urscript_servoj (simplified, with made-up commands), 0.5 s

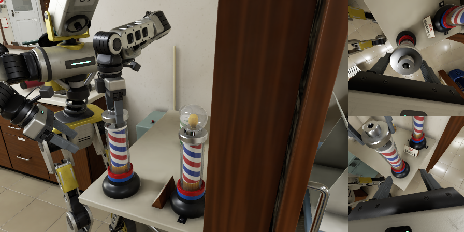R joints 112 70 -112 112 -56 49 -41, 446 -189 1036, 24 66 -71, 94 -34 1, 76. L joints 118 2 -106 76 -59 84 146, 436 -49 1071, 0 0 -100, 98 -22 0, 79. Torso joints 409. Base. Camera 1098 -396 1399, -68 60 -42, 66 75 0
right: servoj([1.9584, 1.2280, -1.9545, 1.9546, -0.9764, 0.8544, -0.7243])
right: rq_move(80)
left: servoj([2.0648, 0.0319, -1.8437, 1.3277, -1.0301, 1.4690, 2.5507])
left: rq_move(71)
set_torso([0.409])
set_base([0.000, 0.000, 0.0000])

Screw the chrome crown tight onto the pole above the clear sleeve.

right: servoj([1.9580, 1.2285, -1.9540, 1.9545, -0.9753, 0.8547, -0.7250])
left: servoj([2.0533, 0.0220, -1.8525, 1.3183, -1.0353, 1.4582, 2.5694])
left: rq_move(90)
set_base([0.000, 0.000, 0.0002])
